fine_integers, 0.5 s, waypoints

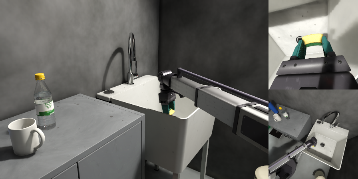R 683 -400 824, -16 0 -99, -1 100 0, 51. Base. Camera 180 558 1309, 58 -75 -33, -79 -61 -1
68295,-39992,82438,94,-29848,-24,5062,0,0,0

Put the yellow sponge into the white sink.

68287,-39992,76668,94,-29842,-26,5000,0,0,0
